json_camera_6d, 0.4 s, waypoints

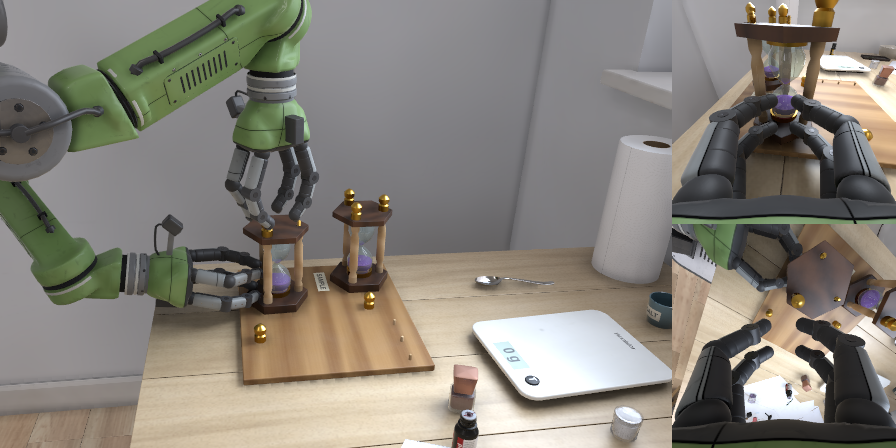R -83 -18 813, -3 91 41, 72 -26 64, 27, tips 18 -21 147, 18 21 147, -18 21 147, -18 -21 146. L -126 83 926, 94 8 32, 27 39 -88, 13, tips 18 15 146, 18 -15 146, -18 -15 146, -18 15 147. Base. Camera 506, 4 -91 -41
{"right": {"position": [-0.083, -0.018, 0.813], "rotation": [-0.689, -0.319, 0.651, 0.724, -0.262, 0.638], "gripper": 0.027, "thumb": [0.018, -0.021, 0.147], "index": [0.018, 0.021, 0.147], "middle": [-0.018, 0.021, 0.147], "ring": [-0.018, -0.021, 0.146]}, "left": {"position": [-0.126, 0.083, 0.926], "rotation": [0.193, -0.916, -0.352, 0.267, 0.395, -0.879], "gripper": 0.013, "thumb": [0.018, 0.015, 0.146], "index": [0.018, -0.015, 0.146], "middle": [-0.018, -0.015, 0.146], "ring": [-0.018, 0.015, 0.147]}, "base": [0.000, 0.000, 0.000]}

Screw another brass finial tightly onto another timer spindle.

{"right": {"position": [-0.082, 0.042, 0.799], "rotation": [-0.976, -0.118, 0.184, 0.216, -0.393, 0.894], "gripper": 0.027, "thumb": [0.018, -0.021, 0.147], "index": [0.018, 0.022, 0.147], "middle": [-0.018, 0.022, 0.147], "ring": [-0.018, -0.021, 0.146]}, "left": {"position": [-0.129, 0.090, 0.932], "rotation": [0.211, -0.914, -0.347, 0.271, 0.396, -0.877], "gripper": 0.014, "thumb": [0.018, 0.015, 0.146], "index": [0.018, -0.015, 0.147], "middle": [-0.018, -0.018, 0.147], "ring": [-0.018, 0.016, 0.147]}, "base": [0.000, 0.000, 0.000]}
